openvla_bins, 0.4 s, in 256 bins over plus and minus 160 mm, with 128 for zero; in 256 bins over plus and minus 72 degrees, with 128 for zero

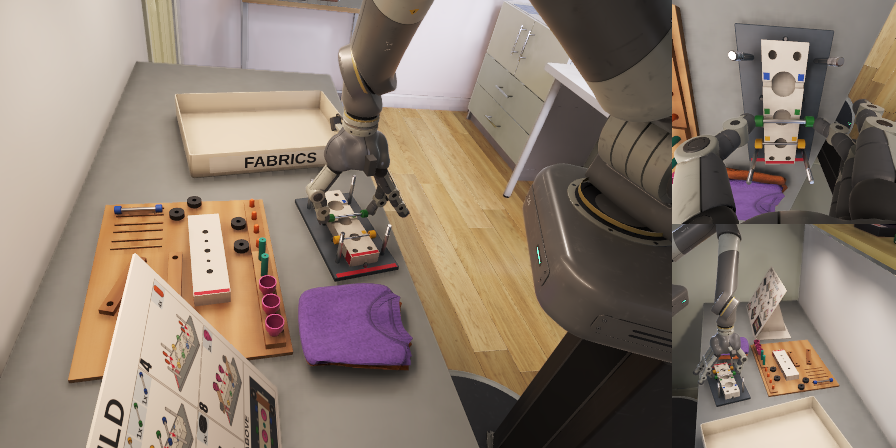R 24 -28 882, -9 76 64, 93 -17 33, 78, tips 0 -50 176, 30 98 176, 0 51 178, -30 106 172. Camera 588, 14 -77 -62

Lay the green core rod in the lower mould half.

125 134 131 129 129 127 106 128 128 128 128 128 128 128 128 128 128 128 128
